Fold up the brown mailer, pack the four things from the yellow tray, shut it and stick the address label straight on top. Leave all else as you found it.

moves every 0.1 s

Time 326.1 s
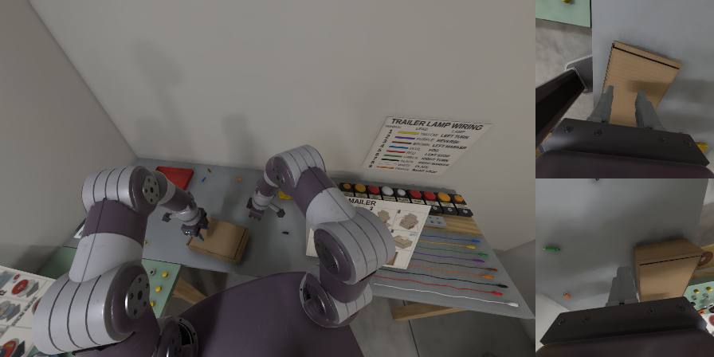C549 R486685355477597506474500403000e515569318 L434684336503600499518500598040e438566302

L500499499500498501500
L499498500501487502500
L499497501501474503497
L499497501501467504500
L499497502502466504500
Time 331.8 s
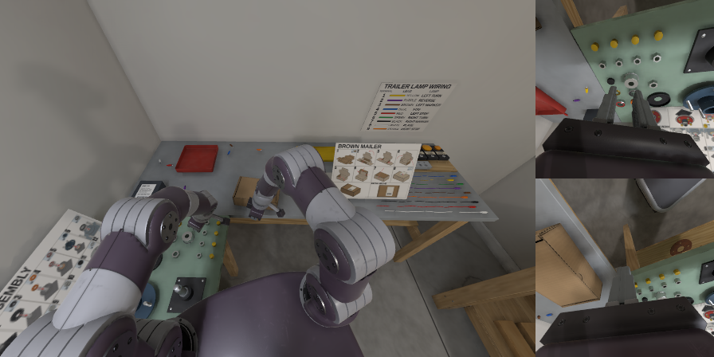C549 R486685355477597506474500403000e515569318 L430679342465593514461500408030e448572289

hold
hold
hold
hold
L501500500500500499500
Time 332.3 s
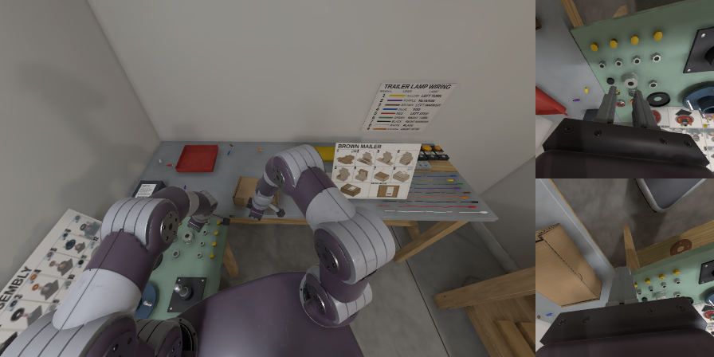C549 R486685355477597506474500403000e515569318 L431679343465593514461500408030e448572289

L502502504502499496500
Re500500499 L503505511504498492500e494500510
L503508521507497488500
L500510532511496485500
L494509543516494483500
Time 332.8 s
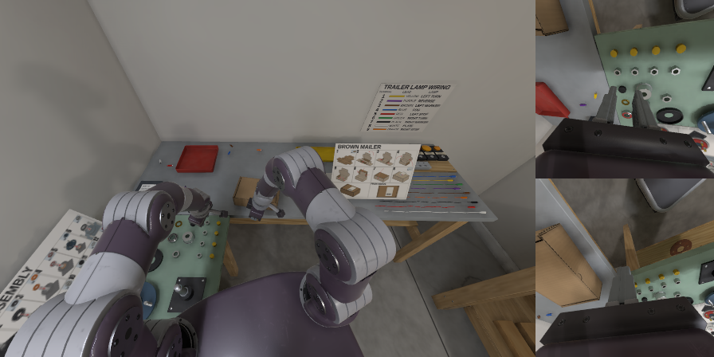C549 R486686355477597506474500403000e515570318 L431683354482595524468517407030e445574295

L483505551522492483500
L467499557527489486500
L447494557531485491500
L428490551532482497500
L415487537531481503500
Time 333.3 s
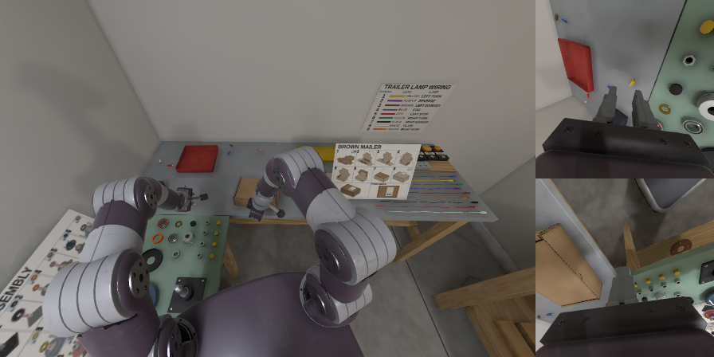C549 R486686355477597506474500403000e516570317 L407682381486576563496563423030e429579306

L402483521529478510500
L402483502525477514500
L408485488520477516500
L423487480514479516500
L439490477510482514500
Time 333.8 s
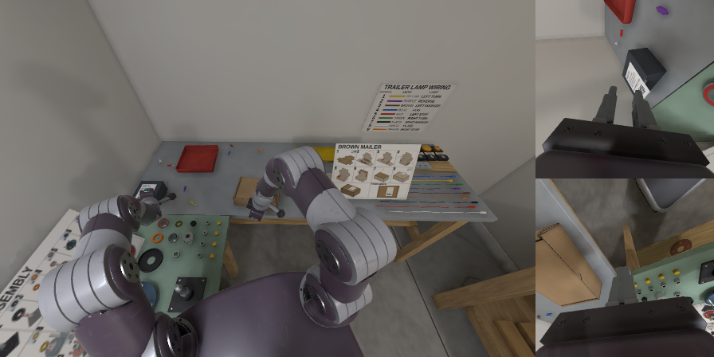C549 R486686355477597506474500403000e516570318 L366676382450546573502585448030e415593304

L460492480506487510500
L481495488503493506500
L494497495
L500499498
hold
hold
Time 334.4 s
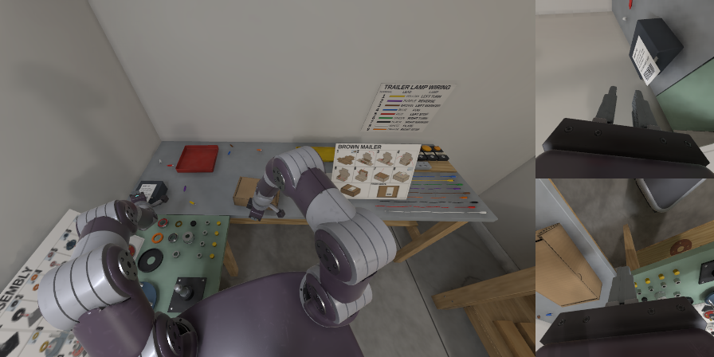C549 R486686355477597506474500403000e516570318 L354674377437536569499588453030e412596303

hold
hold
L502498499
hold
L501498499
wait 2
L501520500506500500500
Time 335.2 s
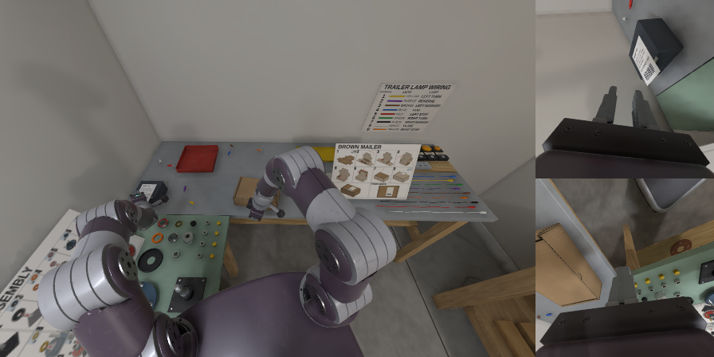C549 R486686355477597506474500403000e516570318 L354674377437535569499589454030e412596303

L500541501513500500500
L499553501516500500500
L496549503515500501500
L492534508510500501500
L488519513
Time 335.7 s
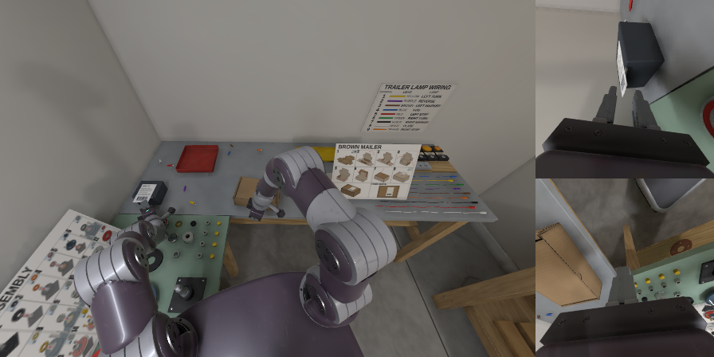C549 R486686355477597506474500403000e516570318 L352697380437520575499596474030e410625304

L487505516
L490500513
L495498507
hold
hold
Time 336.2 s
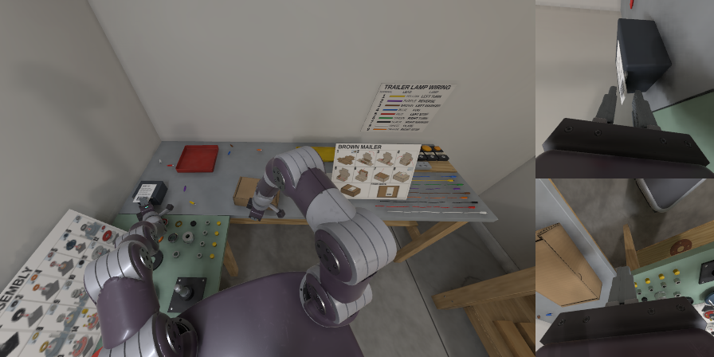C549 R486686355477597506474500403000e516570318 L348698385437520575499597474030e408632305

L501498499500500500470
hold
hold
hold
hold
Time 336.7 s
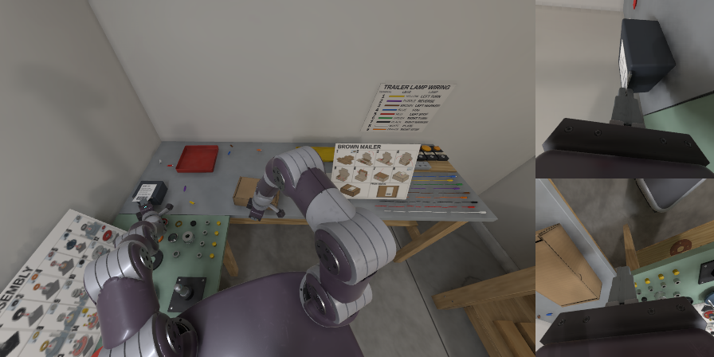C549 R486686355477597506474500403000e515570319 L347696386437518575498597475001e408632306

L501504500499500499500
hold
hold
R508499520500499500500 L502496498
R516499541500498500500 L503487496
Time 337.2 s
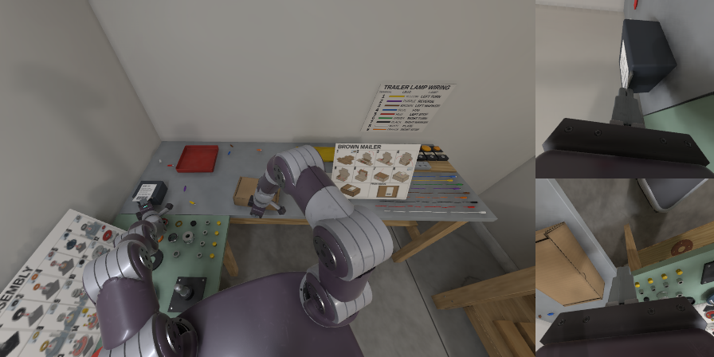C549 R488686361477597506475500403000e517571320 L348695385437519575499597475000e409631305

R521499551500497500500 L506474494
R523498550501497500500 L510463490
R523498548501498500500 L519458491500501501500
R522498549501498500500 L529463495500503500500
R521499552501497500500 L544474501500504500500
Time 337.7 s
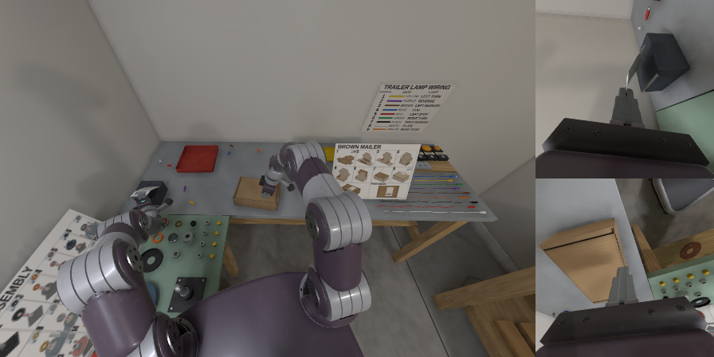C549 R498686387476597504480499402000e522579334 L357678382439520577499597474000e411611305

R520499553501497499500 L557485506500504500500
R521499553501498499500 L565492507500503501500
R520499548501498500500 L567494507501502500500
R513499529 L566495506
R505499510 L566496505501501500500
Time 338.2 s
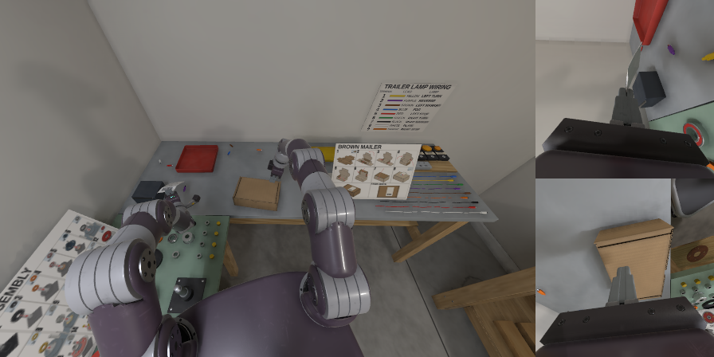C549 R506686407476597503484499401000e527594345 L390675384442520579498597474000e429602307

L565497505
L565499505500501500500
L565498506500502500500
L567498506
L565498506500502500500
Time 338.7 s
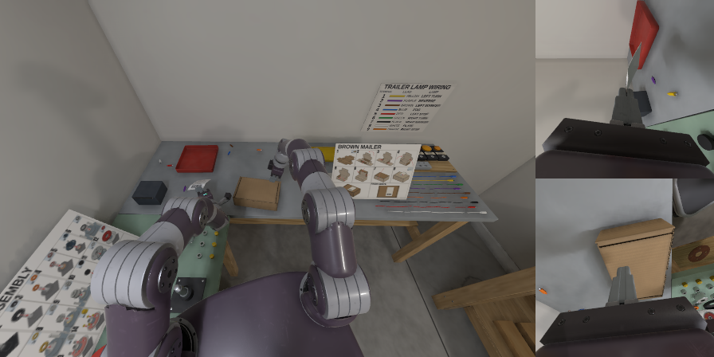C549 R506686408476597504484500401000e528594346 L420674387443520580497597474000e451601310

L566499506500502500500
L565499505500503500500
L565500505
L564501505501502499500
L564503505500502499500
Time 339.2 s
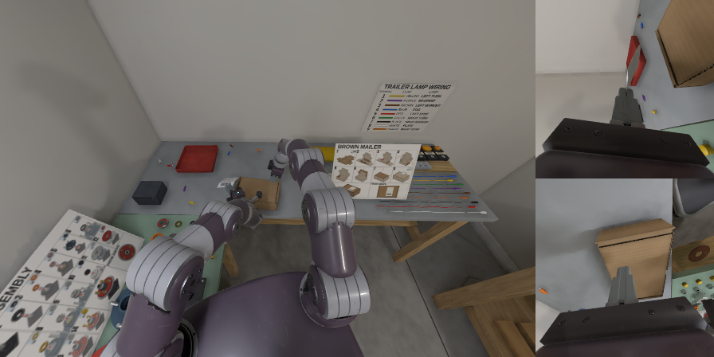C549 R506686408476597504484500401000e527594346 L457675390446519582496597475000e471605309

L564504505500502500500
L563506504500502500500
L558508503500502499500
L550508503500503499500
L535505502
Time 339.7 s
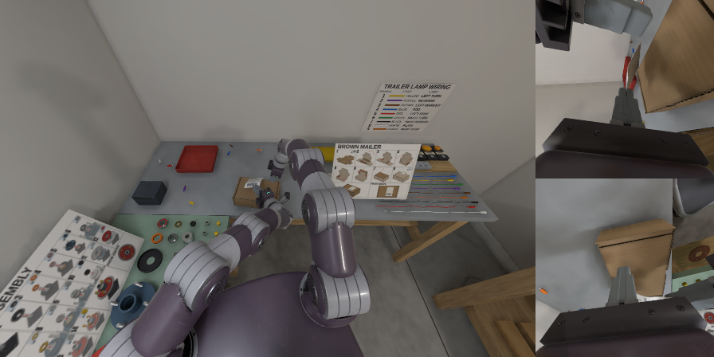C549 R506686408476597504484500401000e527594346 L486679393448520583496597474000e488616306

L519502501
L507500500
hold
hold
hold
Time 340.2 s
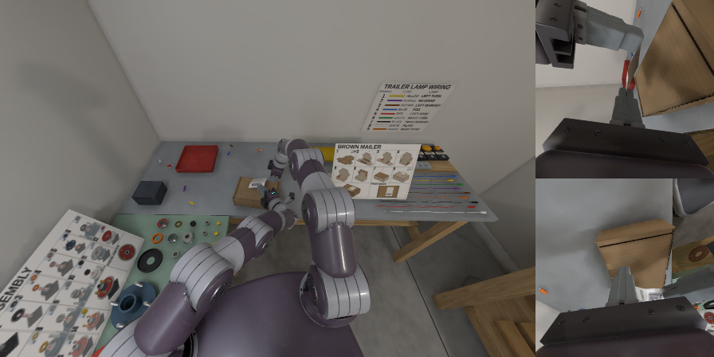C549 R506686408476597504484500401000e527594346 L490680393449520584496597474000e490619305

hold
hold
hold
R499498498 L498499498
L497499498
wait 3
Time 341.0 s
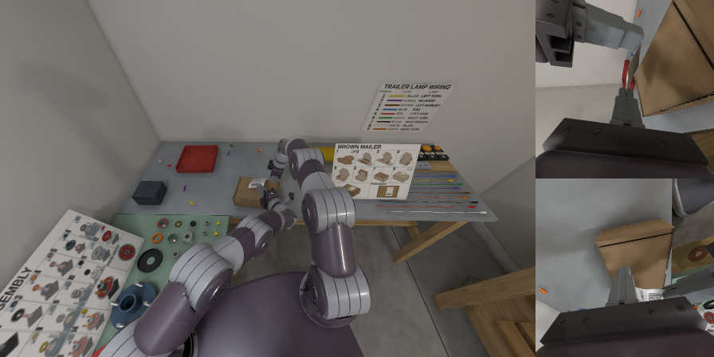C549 R506686408476597504484500401000e527594346 L489680393449520584496597474000e490619305

R495502502 L495506501
R491505504 L492512503
R492505503 L493513502
R496501502501501500500 L497510499
R497499502 L500509496
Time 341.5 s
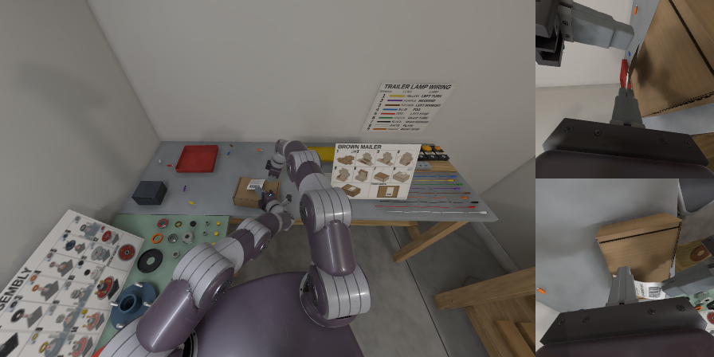C549 R503688409476597504483500401000e526597347 L487685394449520584496597474000e489624305

R495500504 L501509494500501500500
R492501504500500499500 L501510494
R488503503500500498500 L500512494
R483505502500500497500 L499512495
R478506502500500497500 L499511495
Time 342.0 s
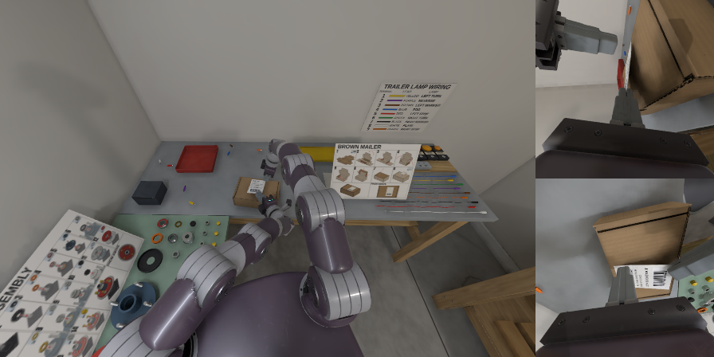C549 R497690412479598504483500401000e522601348 L487692392449520584495596474000e489629305

R475508502501500497500 L499511495
R475509502503500496500 L499510496
R484506501503500497500 L499506497
hold
R499499499
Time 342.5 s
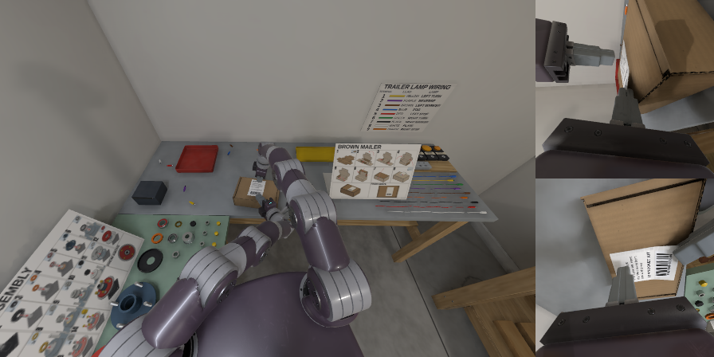C549 R490693413483598506483503401000e516607348 L487695391450520584495597474000e489633304

hold
R499499499
R496504501501500500500
R493509503502500499500e496510503
R494510502e496509504
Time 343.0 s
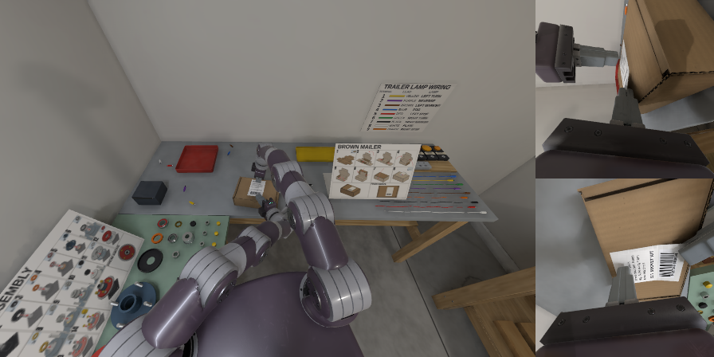C549 R488696415484598508483505402000e515610349 L487695391450520584495597474000e489633304

R498507500501500500500e498506503
R500506499e500505502
R500504499 L499499499
R500496498
R499490496
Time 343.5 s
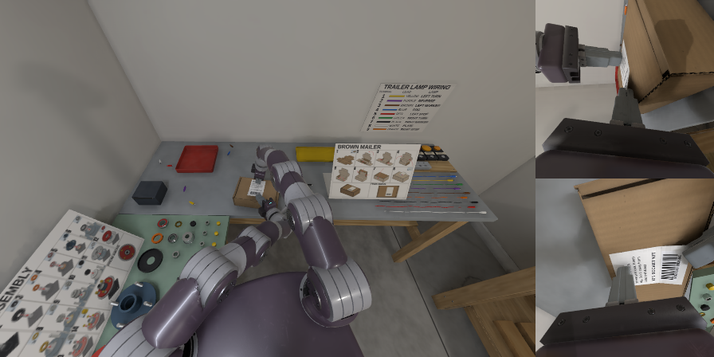C549 R488697415483598508483505402000e514610350 L487695391450520584495597474000e489633304

R497492486497500500500
R495499475495500501500
R496504479496500501500
R498505490
R499506497
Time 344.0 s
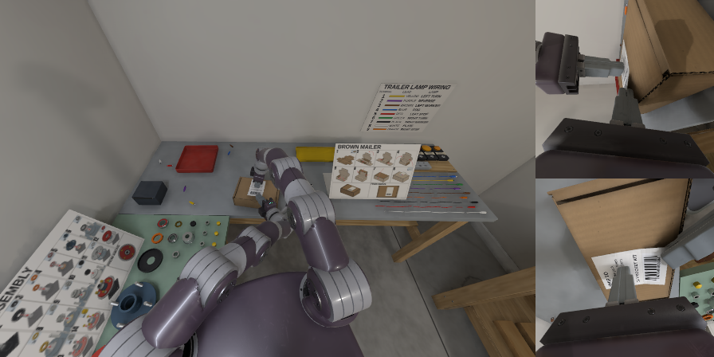C549 R487698408483598503483500401000e514604349 L487695391450520584495597474000e489633304

R500506499
hold
R500504499
hold
hold
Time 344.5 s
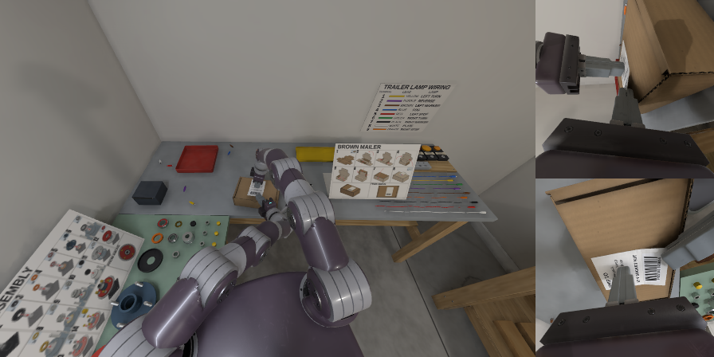C549 R487698408482598503483500401000e514606349 L487696391450520584495596474000e489633305

L499497499501500500510
L499496499501500500516
L499497498
L500498495
L507497482
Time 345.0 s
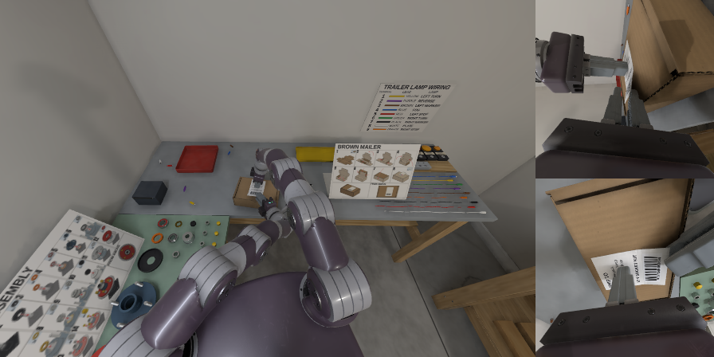C549 R487698408483598503483500401000e514606349 L487694391450519584496597475016e489632305

R500502499 L514496470
R500496499 L514494469
R499490496 L507493475
R497491486 L501493480
R495498474 L498493483500499500500
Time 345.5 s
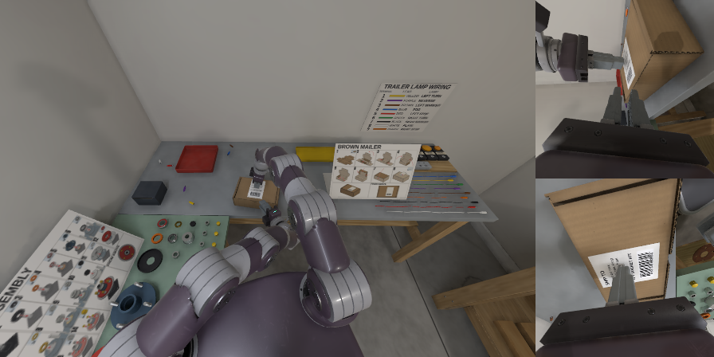C549 R486696404482598503483500401000e513601347 L492691377450520584495597475016e494624298

R496503479 L497495489
R498505491
R499507498
R500505500
R500495499
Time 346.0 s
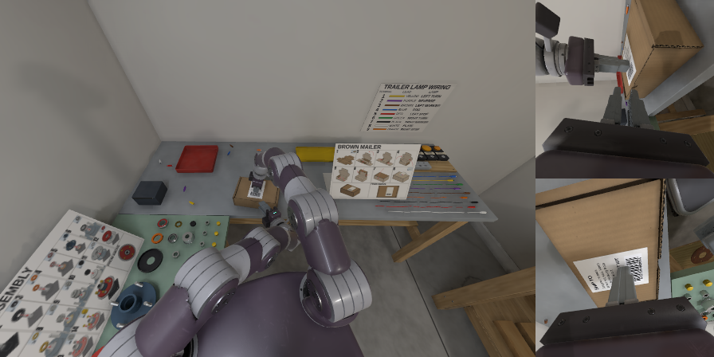C549 R485698401483598503483500401000e512599346 L491690376449520584495597475016e494622298

R499489496
R497491485
R495499474
R496504479
R498506491
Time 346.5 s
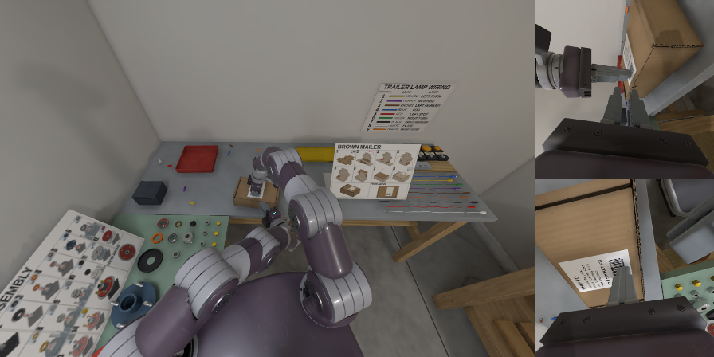C549 R484697394483598504483501401000e511593344 L492690376449520584495597475016e494622298

R499506498
R500505500
R500496499
R500489499
R499489499
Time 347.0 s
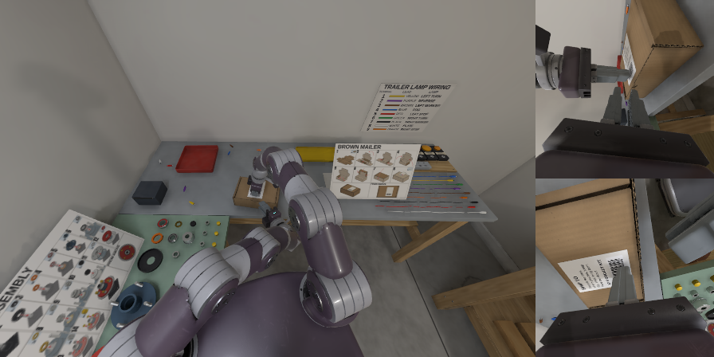C549 R484696394483598503483500401000e511593343 L492690376449520584495597475016e494622298

hold
hold
hold
R515489501500500500520 L497494496500500500516
R530479503500500500540 L495490492500500500532
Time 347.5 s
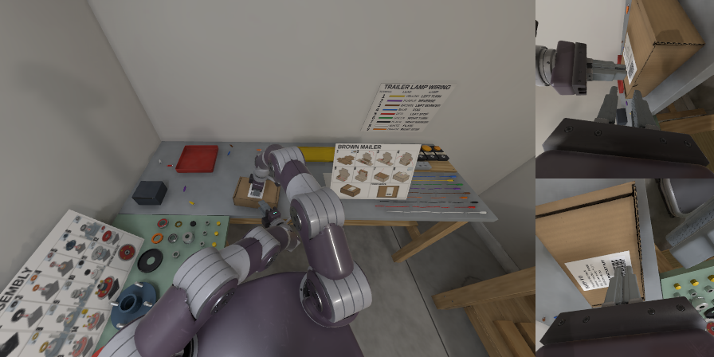C549 R488693394482598503483500401021e513591343 L491689375449520584495597474042e495621298

R538474504 L494487490
R538475504500500499524 L494487490500500500516
R537474505 L493487491
R537475505500500499520 L493487491500499500516
R534477504 L493488492
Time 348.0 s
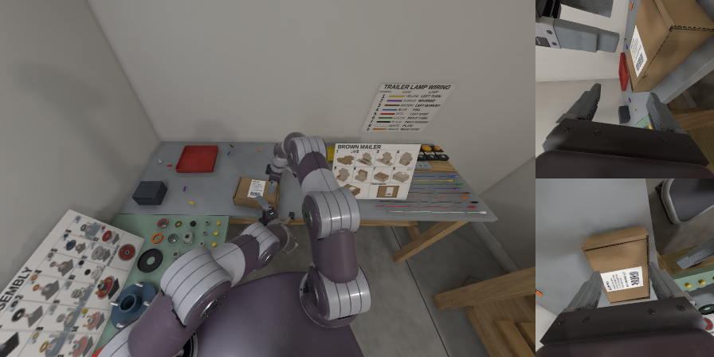C549 R507681397483598503483500401080e524580342 L488683371450520584495596474080e493612296

R530479503 L494489492
R521485502 L496492494
R511491501 L497495496
R504496500
R501498499
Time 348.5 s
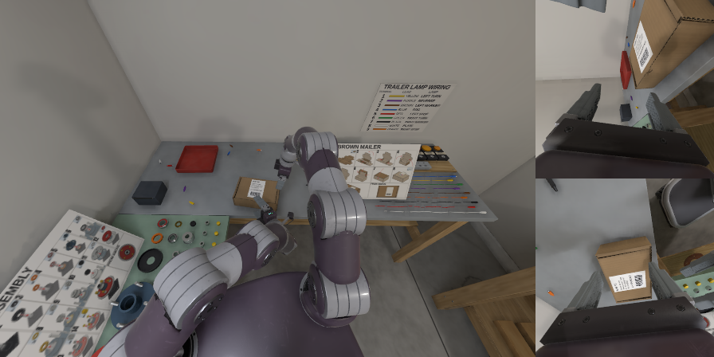C549 R515676399483598503483500401080e530576341 L486680369449520584495597474080e493608296

hold
hold
hold
hold
hold
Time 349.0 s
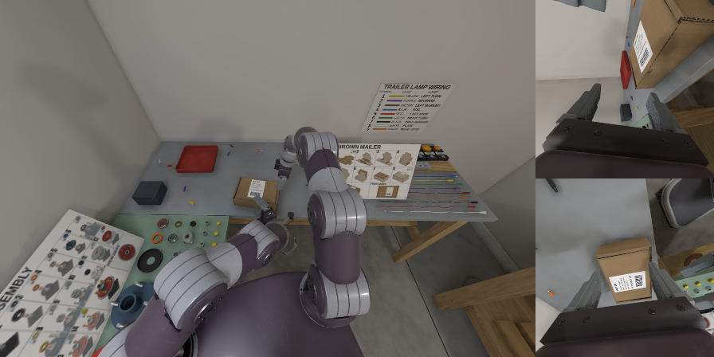C549 R515676399483598503483500401080e530576341 L486680369449520584495597474080e493609296

hold
hold
hold
hold
hold
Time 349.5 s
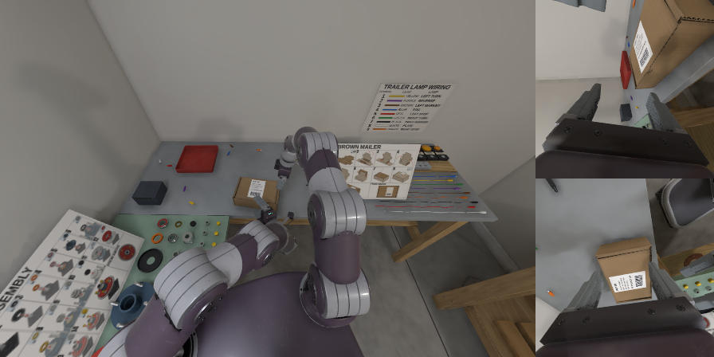C549 R515676399483598503483500401080e530576341 L486680369449520584495597474080e493609296

done
